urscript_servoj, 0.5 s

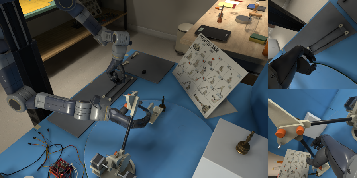R joints 7 19 -18 73 60 -21 52, 650 -41 207, 46 89 3, 83 -43 -35, 46, tips 15 16 124, 21 78 126, 4 77 126, -12 78 122, -28 80 110. L joints 48 37 -71 100 50 -107 -141, 420 158 126, 51 -15 -84, 86 13 50, 7, tips 16 -37 122, 23 -58 124, 6 -60 124, -10 -40 65, -21 -39 59. Torso joints 622. Base. Camera 901 -576 816, -37 67 -65, 88 48 -1
servoj([0.1293, 0.3311, -0.3180, 1.2765, 1.0521, -0.3664, 0.8989]) # right
rq_move(132) # right
set_thumb([0.015, 0.016, 0.124]) # right
set_index([0.021, 0.078, 0.126]) # right
set_middle([0.004, 0.077, 0.126]) # right
set_ring([-0.012, 0.078, 0.122]) # right
set_little([-0.028, 0.080, 0.110]) # right
servoj([0.8371, 0.6404, -1.2470, 1.7463, 0.8808, -1.8720, -2.4625]) # left
rq_move(236) # left
set_thumb([0.016, -0.037, 0.122]) # left
set_index([0.023, -0.058, 0.124]) # left
set_middle([0.006, -0.060, 0.124]) # left
set_ring([-0.010, -0.040, 0.065]) # left
set_little([-0.021, -0.039, 0.059]) # left
set_torso([0.622])
set_base([0.000, 0.000, 0.0000])

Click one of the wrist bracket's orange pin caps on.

servoj([0.1297, 0.3309, -0.3190, 1.2747, 1.0568, -0.3650, 0.8941]) # right
servoj([0.8576, 0.8943, -1.4632, 1.6309, 1.2511, -1.9901, -2.3878]) # left
rq_move(208) # left
set_thumb([0.015, -0.031, 0.124]) # left
set_index([0.023, -0.063, 0.125]) # left
set_middle([0.006, -0.063, 0.125]) # left
set_ring([-0.009, -0.040, 0.066]) # left
set_little([-0.021, -0.039, 0.060]) # left
set_torso([0.623])
